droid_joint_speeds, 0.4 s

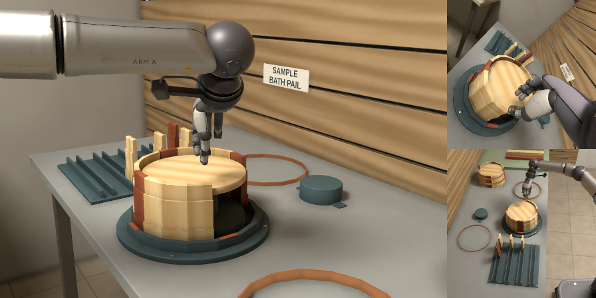R joints 98 77 78 57 -45 -82 -82, 462 -451 163, 0 8 -100, 53 85 6, 21, tips 13 22 104, 19 56 105, 5 56 105, -8 34 55. Torso joints 774. Base. Camera 36 -995 380, 62 73 -29, 76 -65 0

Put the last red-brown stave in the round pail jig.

[0.01, 0.00, 0.00, 0.02, -0.01, 0.01, 0.01, 0.73, 0.000, 0.000, 0.000, 0.000, 0.000, 0.000, 0.000, 0.000, 0.000, 0.000, 0.000, 0.000, 0.000, -0.015, -0.171, 0.266]
